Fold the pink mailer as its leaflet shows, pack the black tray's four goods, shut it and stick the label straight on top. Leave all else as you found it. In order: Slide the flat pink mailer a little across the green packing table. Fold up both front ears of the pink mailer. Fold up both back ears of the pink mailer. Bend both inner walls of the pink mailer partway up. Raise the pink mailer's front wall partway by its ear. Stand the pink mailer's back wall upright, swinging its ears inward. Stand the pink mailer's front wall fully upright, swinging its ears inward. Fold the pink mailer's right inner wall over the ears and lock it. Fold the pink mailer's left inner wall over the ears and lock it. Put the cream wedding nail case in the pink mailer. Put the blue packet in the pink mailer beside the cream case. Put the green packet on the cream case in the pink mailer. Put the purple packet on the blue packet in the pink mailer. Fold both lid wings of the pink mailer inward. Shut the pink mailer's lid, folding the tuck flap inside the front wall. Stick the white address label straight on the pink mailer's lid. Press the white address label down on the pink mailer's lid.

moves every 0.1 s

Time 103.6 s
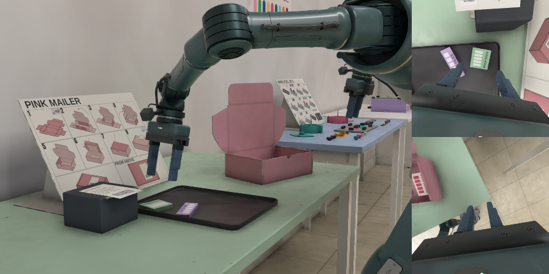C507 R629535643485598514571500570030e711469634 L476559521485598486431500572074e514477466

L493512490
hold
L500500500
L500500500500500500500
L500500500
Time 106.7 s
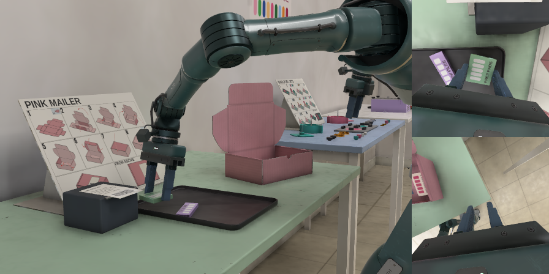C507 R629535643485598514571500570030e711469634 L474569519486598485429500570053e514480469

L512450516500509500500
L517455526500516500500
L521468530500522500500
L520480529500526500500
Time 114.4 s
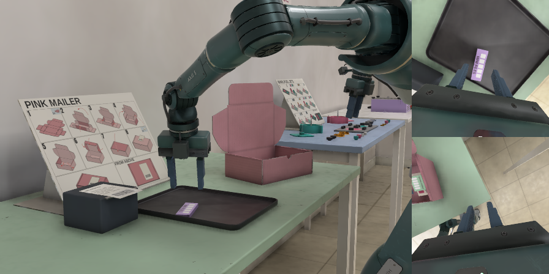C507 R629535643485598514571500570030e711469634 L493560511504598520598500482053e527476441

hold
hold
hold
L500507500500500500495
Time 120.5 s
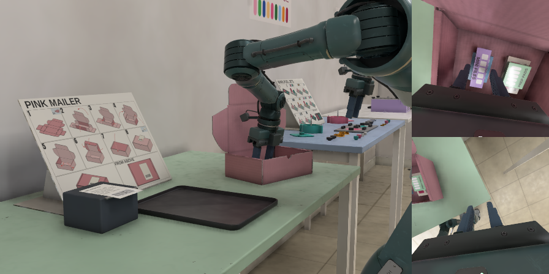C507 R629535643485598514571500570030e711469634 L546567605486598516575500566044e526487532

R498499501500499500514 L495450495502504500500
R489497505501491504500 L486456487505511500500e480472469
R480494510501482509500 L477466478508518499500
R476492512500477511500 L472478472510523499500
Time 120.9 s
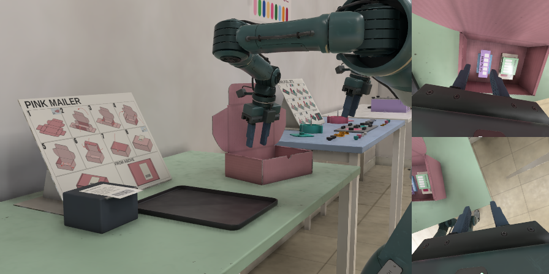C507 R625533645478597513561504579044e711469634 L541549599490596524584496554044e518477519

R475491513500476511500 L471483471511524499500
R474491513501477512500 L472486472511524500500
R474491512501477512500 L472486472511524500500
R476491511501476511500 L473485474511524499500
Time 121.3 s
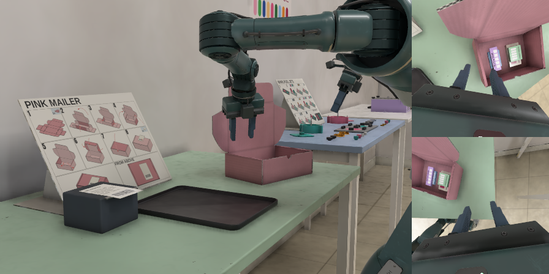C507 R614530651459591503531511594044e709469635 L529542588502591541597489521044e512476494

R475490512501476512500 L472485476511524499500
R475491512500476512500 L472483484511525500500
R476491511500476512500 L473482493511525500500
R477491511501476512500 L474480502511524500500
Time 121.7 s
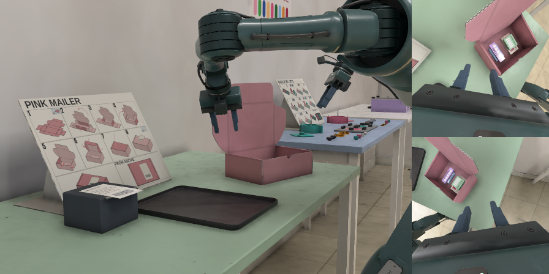C507 R605526655447584489500513599044e703469638 L519536581517584551599487489044e512478478

R477491511501476512500 L475480508511524500500e499503509
R477491511501476511500 L475479511512525500500
R478492510501476511500 L475478512512525500500
R477493509501476512500 L476480511511524500500
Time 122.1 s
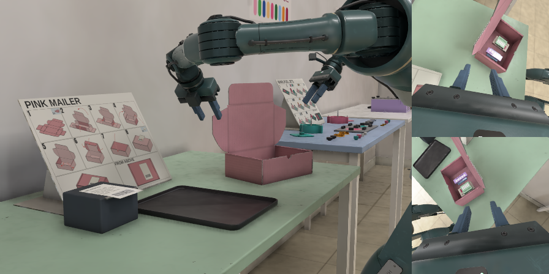C507 R595522661441574468460508592044e692471643 L506526584539574555586492450044e512481484

R476496508501477512500e462507508 L478482512511523500500
R474505502501481510500 L487495516510520500500
R473515495501486507500 L497507519508516500500
R477521490500492504500 L507517518504509500500
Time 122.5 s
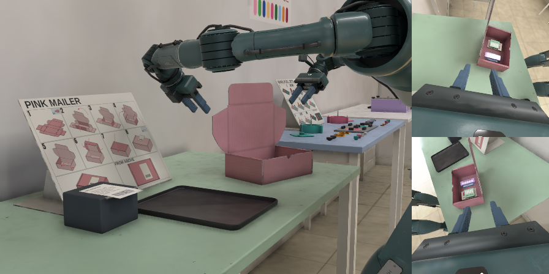C507 R584524662442566452436500577044e676475646 L501523591555566551568500426044e513484501

R484520489 L511519514
R492512493 L508513507
hold
R500500500
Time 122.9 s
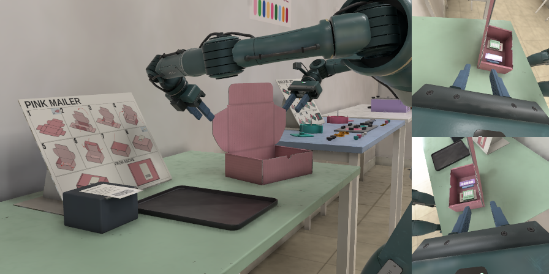C507 R580530659443566451434499575044e672478646 L504528594556566550566501425044e514487504

hold
hold
hold
R494507496499501499476 L506507507499501500475
R488515492 L512514514499501499500
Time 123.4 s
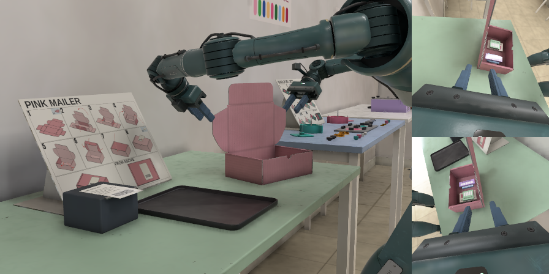C507 R578531658443566451435500576037e672478646 L506530596557566549565500424035e514487505

R484520489498501498500 L517519519498501498500
R484521488 L518520519e506507517
R486517489e490515499 L517518516e505505513
R490513491 L512514511500500500500
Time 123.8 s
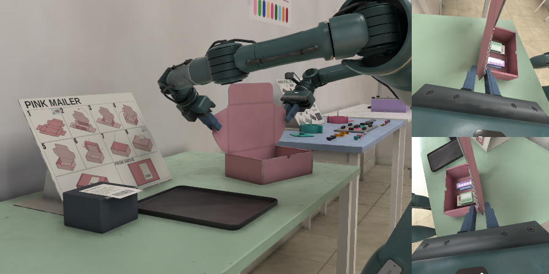C507 R573538654444566450435502576020e667483645 L512537603558566548565498424019e517490512

R494507495 L507508506
R497502498
hold
R500500500499500500480 L500500500500500500480
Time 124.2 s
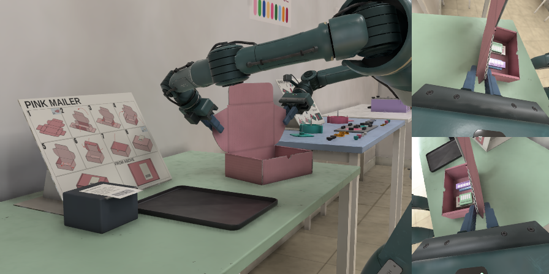C507 R571540652443566450435502576020e666485645 L514539604558566548565498424019e517491513

L500500500
hold
hold
L500500500
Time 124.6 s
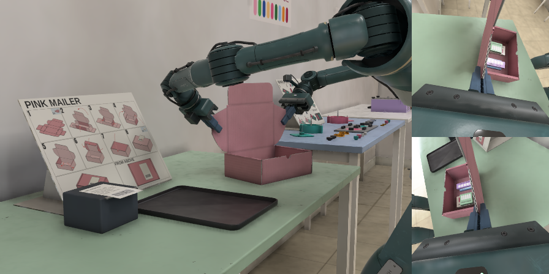C507 R571540652443565450435502576002e665485645 L514539604558566548565498424002e517491513

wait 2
Re500502500
Re503512498
Re503518497
R501500500500500500500e502519497
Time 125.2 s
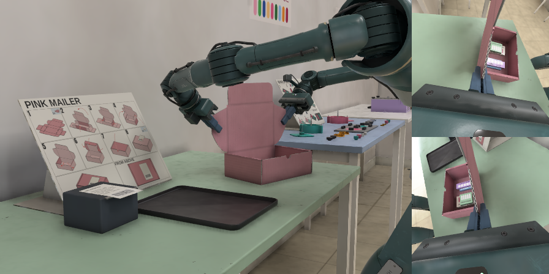C507 R571540652443566450435502576002e666489644 L514539604558566548565498424002e517491513

Re502519496
R500500500e501520495
Re499520494
Re498520493
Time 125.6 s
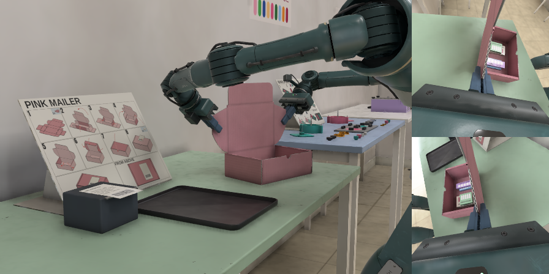C507 R571540652444566450435502576002e666497642 L514539604558566548565498424002e517491513

R500500501e497519493
Re496520492
Re496521491
R501499500e495519491
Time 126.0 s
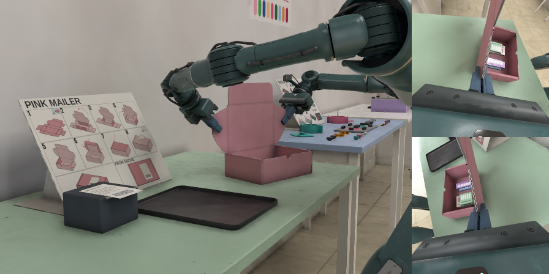C507 R571540652444566450435502576002e665504640 L514539604558566548565498424002e517491513

Re492523488
Re491523487
R500500501e490519488
Re488517488
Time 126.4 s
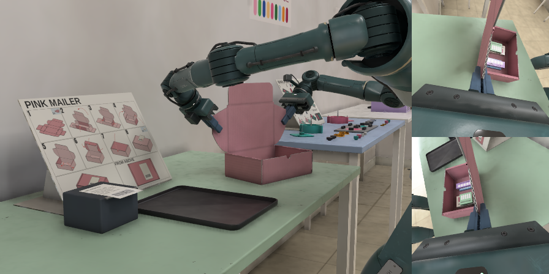C507 R571540652444566450435502576002e661513635 L514539604558566548565498424002e517491513

R501500501500502500500e490518487 L499500499500499500500
R503500498500510500500e507521487 L501500497500491501500
R505500495500519500500 L504500494500481501500
R506499493501524501500 L507500492501476501500
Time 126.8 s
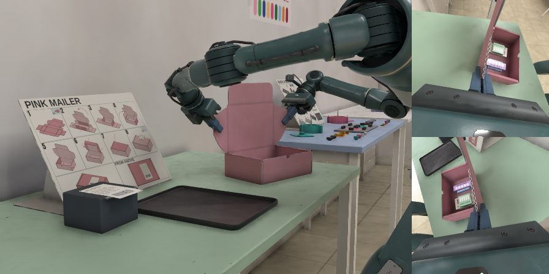C507 R571541652440566455442502581002e663522630 L514539604554566552571498429002e515491505

R506500492501526501500 L507500492501475501500
R505500492500526501500 L507500494501474501500
R504500492500526500500 L507501494501474500500e495480474
R503500493500523500500 L507500495501477500500e496476483
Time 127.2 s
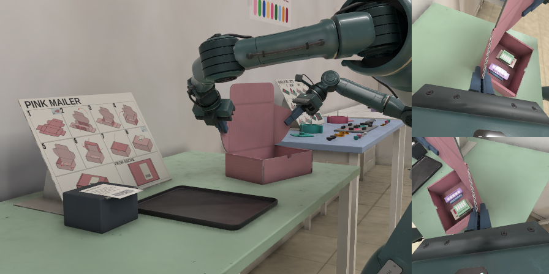C507 R573540648426566484479499598002e676529624 L518539601528566570593501463002e512487490

R502500494500519500500 L506500496500481500500e497474493
R501500495499517500500 L505501497500483500500e498474500
R501500495500516501500 L505501497500484500500e499481502
R500500494500516501500 L506501498500485500500e500498499
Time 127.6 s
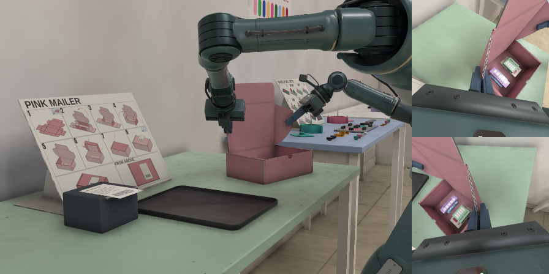C507 R574541645424565504504499600002e681532619 L521539600509565575599501487002e511477489

R500500494500516501500 L506501498500485500500
R499500494500517501500 L506501499500483500500
R499501493500520501500 L507502500501479500500
R498501492499524501500 L508502501501476500500
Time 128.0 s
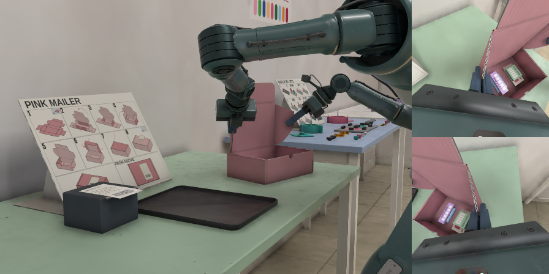C507 R573541642427564523528498596002e679537613 L523539600490564576599502512002e512485488

R497501492499526502500 L508501502501474500500
R496501493499525502500 L508501503501475499500
R496501494499525502500 L508501504501475499500
R496501494499525502500 L508501505502475500500e508517534
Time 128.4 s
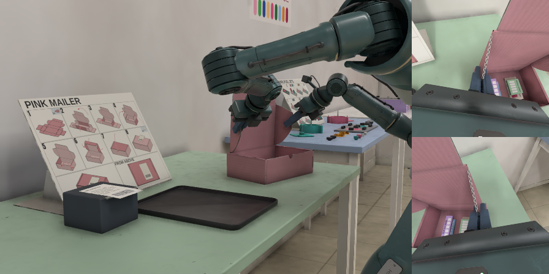C507 R572541639439563548561499579002e669544601 L527539601463563568588501547002e515496496

R495501494499526502500 L508501505502475500500e510514538
R497503494502521505500 L507503502505480502500
R502507493509511510500 L507507497511489507500
R508510492515503514500 L508510491516497512500
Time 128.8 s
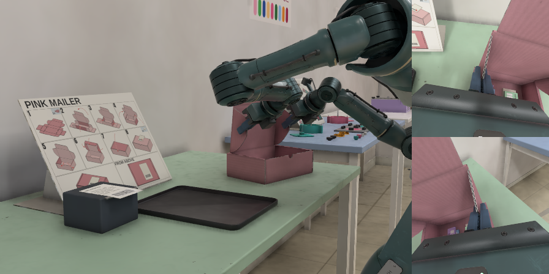C507 R571542636450555567581500559002e662549591 L530540602442555560572499570002e519503507

R510512492517501515500 L509512489517500514500
R509512493517500514500 L507513490517501514500e508521491
R508512495518498513500e537500488 L505514491516503515500e507518491
R508512496518495511500 L503514491514505514500e506514490
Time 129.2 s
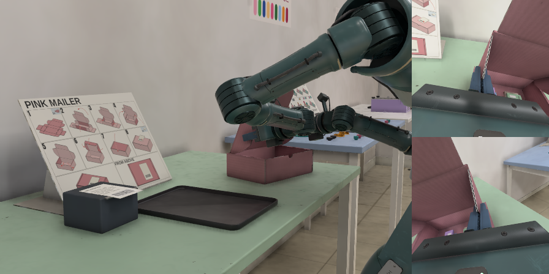C507 R574547632441525576579502561002e679551584 L533545598435525572574499568002e522511503

R507512498518493509500 L502514491512506514500
R506510498514494506500 L501511493508506511500
L500507496504504506500
R501501502502500501500
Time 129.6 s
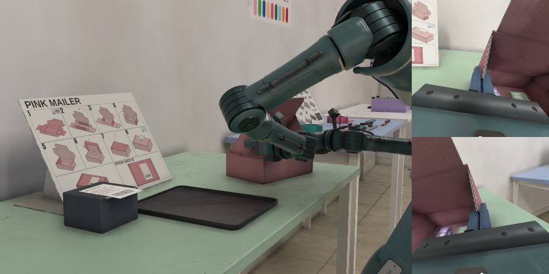C507 R576550630433506574574497567002e688549582 L534548596437506577578502563002e524515501

L500503498
hold
R500500503500501500524
hold
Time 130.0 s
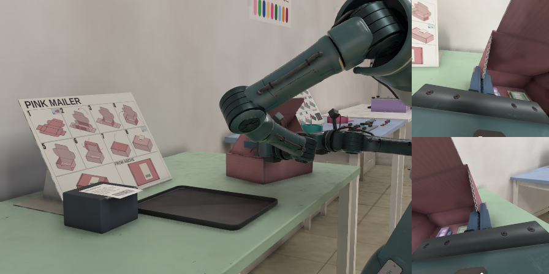C507 R577551631433505574574497567005e688549582 L534548596437505577578503563002e524515501

hold
hold
hold
L500502500499500499500
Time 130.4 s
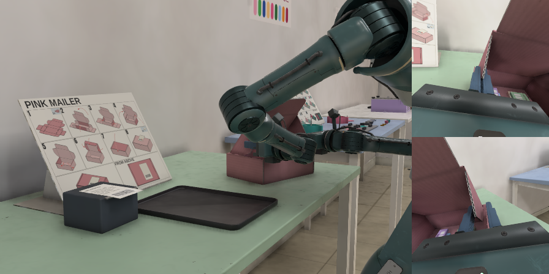C507 R576551631433505574574497567026e687549582 L534549595438504578578503562002e524515500

R504499495
R513499486
R521497480500498497514
R525492480499493492500
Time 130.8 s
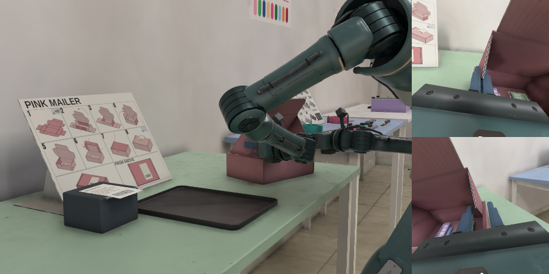C507 R581550626433506574573496568032e693548580 L534549595438505578578503562002e524515500

R521488489498489486500e533482527
R513485499497486482500e525476550
R506485507497484479500
R504485509497483478500
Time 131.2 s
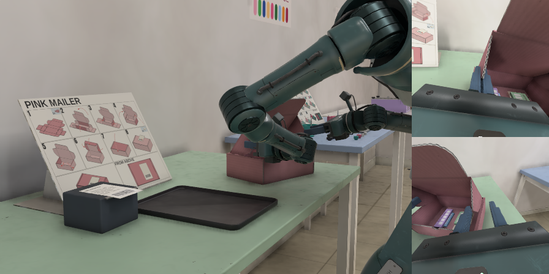C507 R588544625423530557554482582040e703539597 L534549595438505578578503562002e524515500

R505485509497482478500
R506486509497482479500
R507486509497483479540
R507486508497484478540
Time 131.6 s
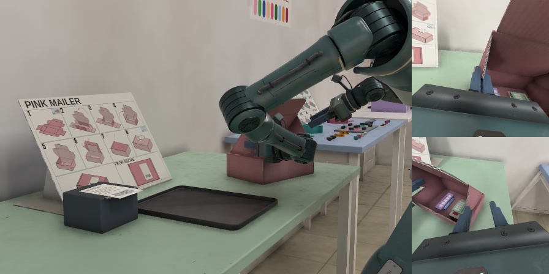C507 R591537630425555537526473593047e705519622 L534549595438505578578503562002e524515500

R504484507497484478540
R500482506497483478533
R495480504496483479500
R492477502496483479500
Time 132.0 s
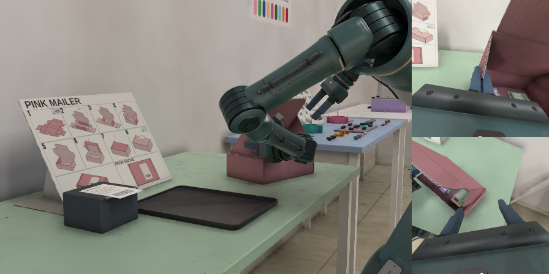C507 R591529633439577518496474596083e698506634 L534549595438504578578503562002e524515500

R491475501497483478500
R490474502497483478500
R490474502497483478500
R491474502497484479500
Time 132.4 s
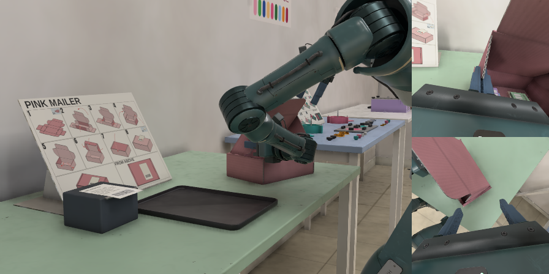C507 R587518634463593502466485593084e677500641 L534549595438504578578503562002e524515500

R486477498498484479500e447470508
R476484489498485481500e444462504
R465492480498487483500e445456499
R457499473498490486500e442460491
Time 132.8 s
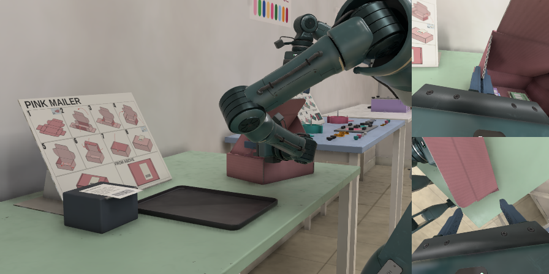C507 R578513630487599493447499585084e654486643 L534549595438504578578503562002e524515500

R454503471499491488500e442467483
R457505472499492490500e444477477
R462504475499494492500
R469504480499495494500
